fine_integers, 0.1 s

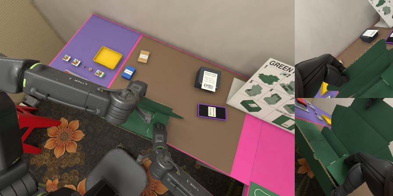R 453 4 877, 8 7 -99, 81 58 10, 81, tips 13 -6 103, 18 89 104, 3 90 105, -10 90 102, -24 88 86. L 517 143 1053, 3 1 -100, -96 -29 -3, 0, tips 13 -31 104, 19 -41 105, 4 -42 104, -11 -42 102, -23 -41 92. Base. Camera 390 22 1556, 26 18 -95, 64 -77 2
45265,376,87699,14179,27581,1450,8060,1257,-634,10278,1805,8925,10419,344,8986,10529,-1023,8992,10235,-2355,8807,8561,51712,14291,105324,-25017,18602,-290,0,1300,-3074,10431,1886,-4138,10519,370,-4198,10422,-1072,-4169,10208,-2256,-4122,9152,0,0,0

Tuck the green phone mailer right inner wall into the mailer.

44419,549,88259,14640,27896,-362,8048,1258,-938,10328,1798,8929,10439,378,8802,10541,-1020,9001,10233,-2353,8749,8600,51759,14271,105157,-25038,18595,-285,0,1527,-4679,9825,1738,-3431,10222,385,-3896,10290,-994,-3958,10122,-2276,-4116,9206,0,-3,0
